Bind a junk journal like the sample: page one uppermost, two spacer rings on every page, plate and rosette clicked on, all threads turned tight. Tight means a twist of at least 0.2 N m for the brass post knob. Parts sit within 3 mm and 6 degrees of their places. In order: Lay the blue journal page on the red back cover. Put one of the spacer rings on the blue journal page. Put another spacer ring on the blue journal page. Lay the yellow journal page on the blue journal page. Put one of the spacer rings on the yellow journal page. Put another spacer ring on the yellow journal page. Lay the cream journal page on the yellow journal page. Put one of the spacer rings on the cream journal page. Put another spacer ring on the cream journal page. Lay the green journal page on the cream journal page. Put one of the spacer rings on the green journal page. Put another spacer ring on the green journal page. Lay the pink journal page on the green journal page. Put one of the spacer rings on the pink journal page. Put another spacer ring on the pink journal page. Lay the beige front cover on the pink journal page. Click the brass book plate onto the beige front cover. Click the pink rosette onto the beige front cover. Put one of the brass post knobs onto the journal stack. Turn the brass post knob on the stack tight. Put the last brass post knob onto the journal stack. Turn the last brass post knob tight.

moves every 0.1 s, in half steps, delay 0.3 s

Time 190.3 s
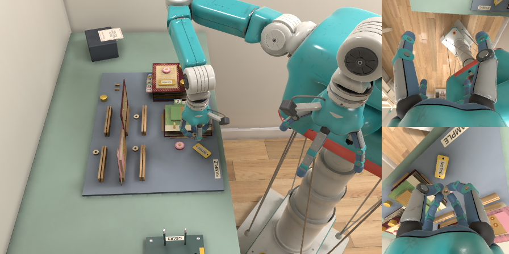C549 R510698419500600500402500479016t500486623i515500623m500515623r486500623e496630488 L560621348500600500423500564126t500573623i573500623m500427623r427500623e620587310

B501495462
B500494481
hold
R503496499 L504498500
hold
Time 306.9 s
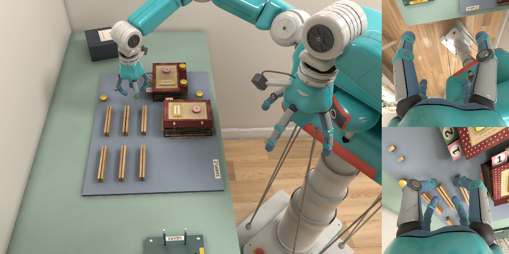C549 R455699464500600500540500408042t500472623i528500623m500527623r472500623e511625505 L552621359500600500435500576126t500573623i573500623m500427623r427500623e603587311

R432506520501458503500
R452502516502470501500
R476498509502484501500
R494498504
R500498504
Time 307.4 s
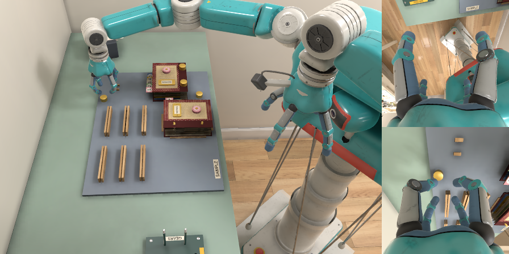C549 R431701471500600500578499438042t500472623i528500623m500527623r472500623e501638488 L552621359500600500435500576126t500573623i573500623m500427623r427500623e603587311

R501498503499500502500
hold
hold
R501516503
R502538505
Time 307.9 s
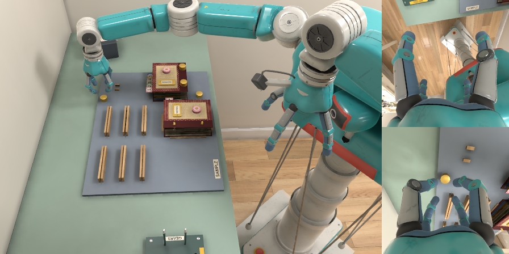C549 R428701472500600500583500444042t500472623i528500623m500527623r472500623e499639483 L552621359500600500435500576126t500573623i573500623m500427623r427500623e603587311

R502548505
R501546503
R502536501
R502524501
R501510503
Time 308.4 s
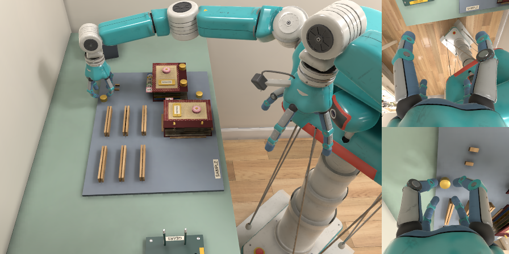C549 R428708472500600500583500444042t500472623i528500623m500527623r472500623e499643481 L552621359500600500435500576126t500573623i573500623m500427623r427500623e603587311

R502502501
hold
hold
Rt500505500i496500500m500495500r505500500
hold
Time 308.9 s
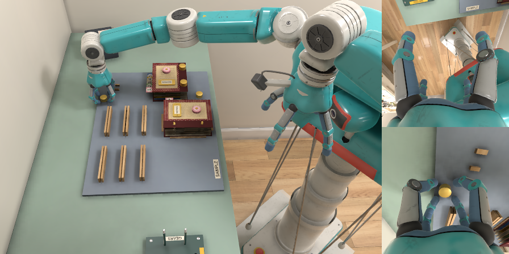C549 R428714472500600500583500444042t500472623i528500623m500527623r472500623e499646478 L552621359500600500435500576126t500573623i573500623m500427623r427500623e603587311

Rt500506500m500495500
Rt500506500i496500500m500494500r505500500
Rt500505500i496500500m500495500r505500500
Rt500506500i496500500m500494500r505500500
Rt500505500i496500500m500494500r505500500
Rt500506500i496500501m500494500r505500500
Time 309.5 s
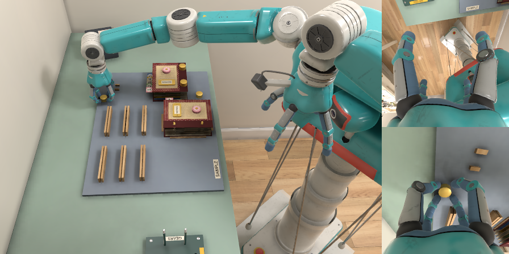C549 R428714472500600500583500444028t500480623i523500623m500521623r478500623e499646478 L552621359500600500435500576126t500573623i573500623m500427623r427500623e603587311

Rt500500499i496500500m500499499r503500500
Ri495500500r500500499
Ri494500500
Rt500507497i494500497m500490496r509500496
Rt500515493i484500491m500479490r521500490
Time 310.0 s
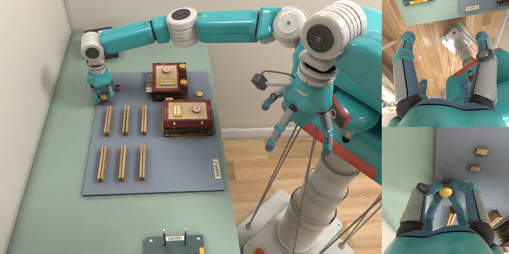C549 R428714472500600500583500444022t500483624i518500623m500518624r482500624e499646479 L552621359500600500435500576126t500573623i573500623m500427623r427500623e603587311

Rt500518491i479500486m500475486r526500486
Rr524500487
hold
R502488501i480500488
R502470501
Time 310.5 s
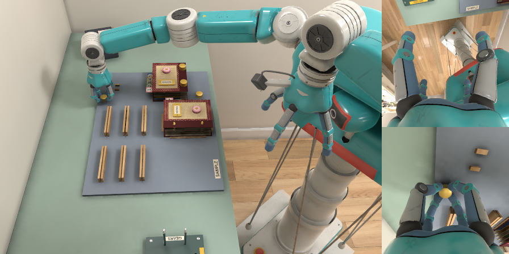C549 R428714472500600500583500444018t500485623i515500622m500516623r484500623e499646478 L552621359500600500435500576126t500573623i573500623m500427623r427500623e603587311

R511458496500494500500
R532456488500482500500
R556464477500468500500
R576474470500456500500e533456578
R589480462500450500500m499476486r524500486
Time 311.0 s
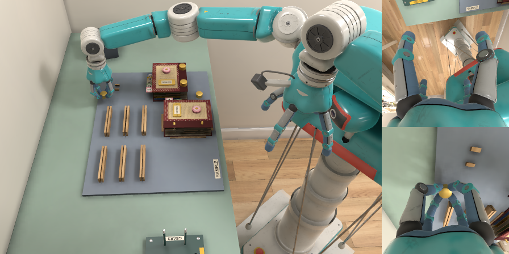C549 R429709471500600500585500447018t500485623i515500622m500516623r484500623e499643482 L552621359500600500435500576126t500573623i573500623m500427623r427500623e603587311

R594482460498448499500t500518490i477500486m499474484r526500484
R597484459498448499500t500520488i475500483m499471481r529500481
R595484459498446499500t500522487i472500481m499469479r531500479
R595484459500446500500m499469479
R595484459500448500500m499469479
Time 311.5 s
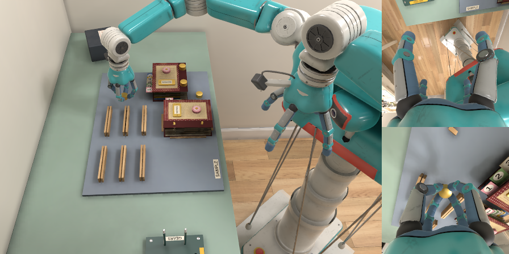C549 R451703463500600500599500486018t500485623i515500622m500516623r484500623e508632501 L552621359500600500435500576126t500573623i573500623m500427623r427500623e603587311

R596484461500448500500m499469479
R596484461498448499500t500520488i474500483m499471481r529500481
R597484459499446497500t500516492i480500488m499477487r523500487
R597484459501446498500t500517491i479500487m499475486r525500485
R594484460500448500500t500516492i480500488m498477487r523500486
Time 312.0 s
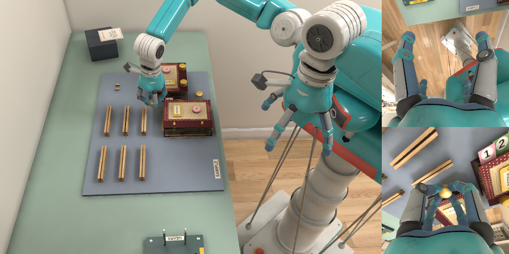C549 R477700452499600500594501535018t500485623i515500622m500516623r484500623e514621508 L552621359500600500435500576126t500573623i573500623m500427623r427500623e603587311

R594484460500448500500m498477487
R594484460498450499500m498477487
R590486463499452497500m498477487
R575494469501460498500m498477487
R546512481500476500500m498477487
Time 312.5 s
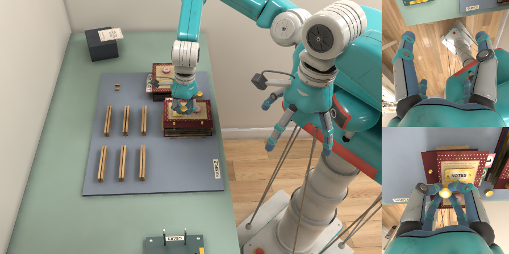C549 R503696441500600500566500575018t500485623i515500622m500516623r484500623e515618508 L552621359500600500435500576126t500573623i573500623m500427623r427500623e603587311

R521520492500490500500m498477487
Rm498477487
Rm498477487
R501498503500500500500m498477487
Rm498477487
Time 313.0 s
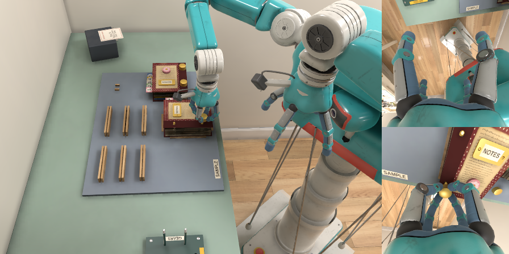C549 R516698435500600500545500589018t500485623i515500622m500516623r484500623e511626505 L552621359500600500435500576126t500573623i573500623m500427623r427500623e603587311

R497502501m498477487
R493508501m498477487
R495514502m498477487
R499512502m498477487
R502510501m498477487
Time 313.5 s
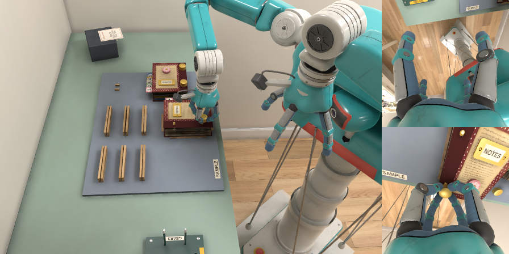C549 R516699436500600500545500589018t500485623i515500622m500516623r484500623e511627505 L552621359500600500435500576126t500573623i573500623m500427623r427500623e603587311

R502510501m497477487
R502508501t499516491m497477487
Rt499517490i478500487m497475486r525500485
Rt499519488i476500484m497473483r527500482
Rt499521487i473500482m497470481r530500480
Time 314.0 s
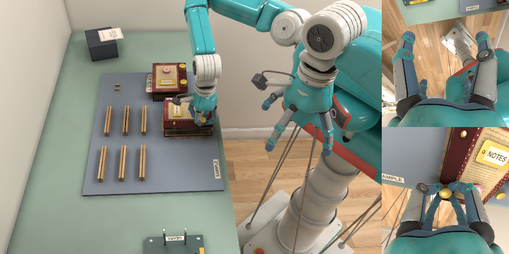C549 R516702436500600500545500589018t500485623i515500622m500516623r484500623e511630505 L552621359500600500435500576126t500573623i573500623m500427623r427500623e603587311

Rt499522486i472500480m498469479r531500478
R502502501500510500500t499519489i475500484m497473483r527500483
R501502503500532500500t499517491i478500487m497475486r524500486
R501502503500560500500t499515492i480500489m497477488r523500487e499498502
R501502503500590500500t499514493i482500490m497479489r521500488
R501502503500610500500t499514493m497480490r520500489
R501502503500618500500t499513493i483500491m497481490
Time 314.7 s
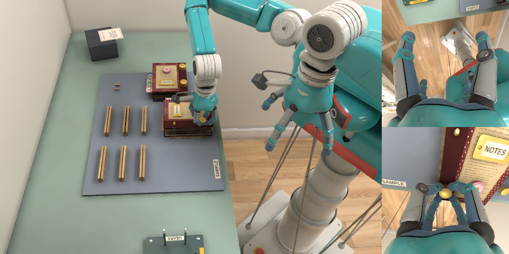C549 R516702436500600500559500581018t500485623i515500622m500516623r484500623e511630505 L552621359500600500435500576126t500573623i573500623m500427623r427500623e603587311

R501502503498618499500i484500491m497481490r519500490
R501502503498618499500t499513494i485500492m497482491
R501502503500618500500t499512494m497482491r518500490
R503502503500618500500t499512494m497482491
R503502503500618500500t499512494m497482491r518500491
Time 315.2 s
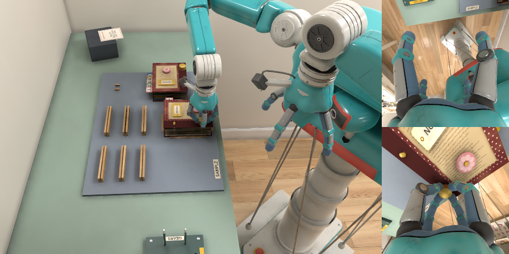C549 R516702436500600500600500494018t500485623i516500622m500517623r484500623e511630506 L552621359500600500435500576126t500573623i573500623m500427623r427500623e603587311

R502502501501618498500t499512494m497482491
R502502501499618497500t499512494m497483492
R502502501498618499500t499512494i486500493m497483492
R504502502500618500500t499512494m497483492
R502502501500618500500t499512494m497483492
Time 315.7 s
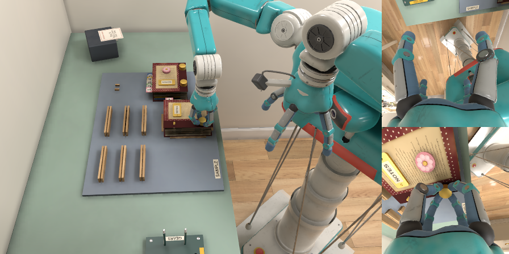C549 R516702436500600500542500409018t500485623i516500622m500516623r484500623e512633506 L552621359500600500435500576126t500573623i573500623m500427623r427500623e603587311

R502502501500618500500t499512494m497483491
R502502501500618500500t499512494m497483492
R502502501498618499500t499512494m497483491
R501502503498620499500t499512494m497483492
R501502503500620500500t499512494m497483492
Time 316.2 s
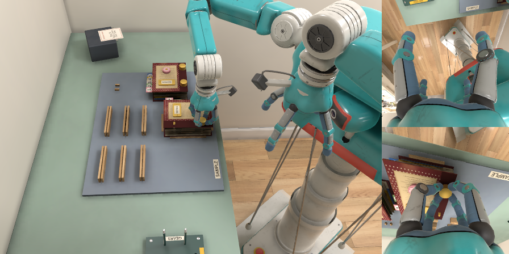C549 R516702436500600500432500427019t500485623i516500622m500517623r484500623e513637507 L552621359500600500435500576126t500573623i573500623m500427623r427500623e603587311

R502502501500618500500t499512494m497483491
R501502503500618500500t499512494m497483491
R501502503500618500500t499512494m497483491
R501502503500618500500t499512494m497483492
R501502503498618499500t499512494m497483492
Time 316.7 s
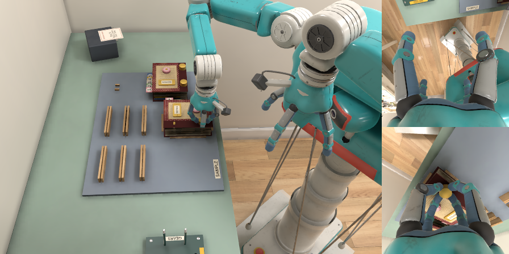C549 R516702436499600500403500525019t500485623i516500622m500517623r484500623e514641507 L552621359500600500435500576126t500573623i573500623m500427623r427500623e603587311

R501502503498596499500t499512494m497483492
R503502503500552500500t499512494m497483492
Rt499512494m497483492
Rt499512494m497483492
Rt499512494m497483492
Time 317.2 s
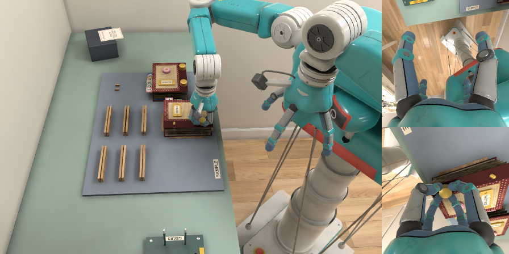C549 R516702435500600499454500589019t500485623i516500622m500517623r484500623e515645508 L552621359500600500435500576126t500573623i573500623m500427623r427500623e603587311

R501502503501498498500t500507497i492500496m498490496r510500495
R501502503501490498500t500501500i499500500m500499500r501500500
R501502503500484500500t500499500i501500500m500501500r499500500
R501502503500480500500t500497500i503500500m500503500r498500500
R501502503500476500500t500497500i504500500m500503500r497500500
R501498503500464500500t500494500i506500500m500506500r494500500
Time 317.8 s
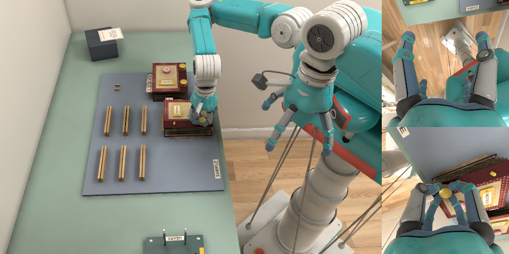C549 R516702435500600500454500589020t500484623i517500623m500517624r483500623e515645508 L552621359500600500435500576126t500573623i573500623m500427623r427500623e603587311

R501496503502442501500t500495499m500504500r495500500
R502496501502414501500i502500500r497500500
R500498500500392500500t500499500
R500498500500384500500
R502498501500382500500
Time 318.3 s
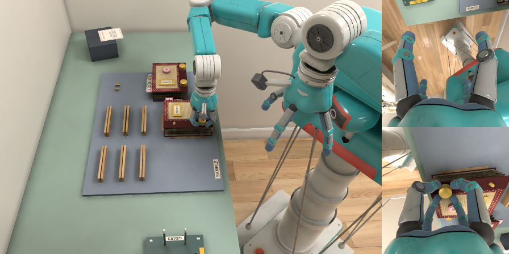C549 R516703436500600500429500570031t500478624i522500623m500522624r478500623e515643508 L552621359500600500435500576126t500573623i573500623m500427623r427500623e603587311

R502496501500382500500
R500496500500382500500
R500498500501382498500
R500498500500382500500
R502498501500382500500
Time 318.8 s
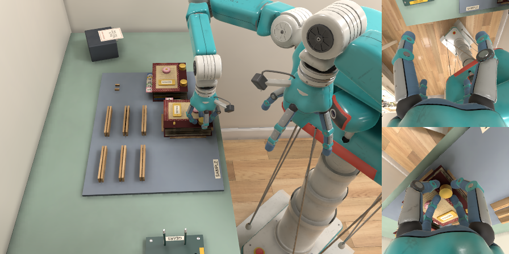C549 R516703436500600500404500473033t500477623i523500623m500523624r477500623e513638507 L552621359500600500435500576126t500573623i573500623m500427623r427500623e603587311

R502498501502382501500
R500498500502382501500
R500498500500382500500
R500496500500382500500
R502496501500382500500
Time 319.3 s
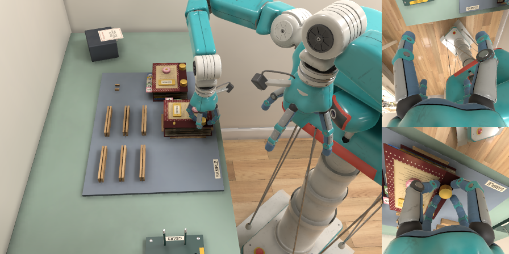C549 R516703436500600500479500402033t500477623i523500623m500523624r477500623e512635507 L552621359500600500435500576126t500573623i573500623m500427623r427500623e603587311

R502496501500382500500
R502498501500382500500
R500498500500382500500
R501498503502382501500
R501498503502382501500
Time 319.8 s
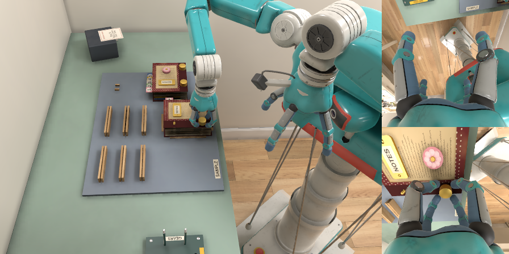C549 R516703436500600500577500436033t500477623i523500623m500523624r477500623e512632506 L552621359500600500435500576126t500573623i573500623m500427623r427500623e603587311

R502498501500380500500
R500496500500382500500
R500496500500382500500
R502498501500382500500
R502498501500404500500
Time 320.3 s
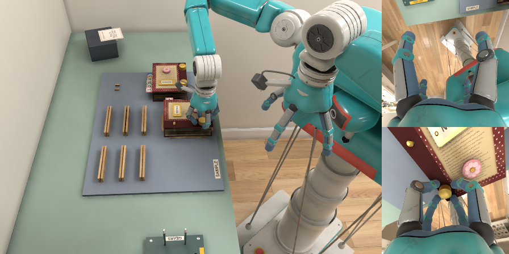C549 R516703436500600500592500539033t500477623i523500623m500523624r477500623e511630505 L552621359500600500435500576126t500573623i573500623m500427623r427500623e603587311

R502498501500450500500
R500498500500484500500
hold
hold
R504496502500510500500t500506500i496500501m500494500r505500500
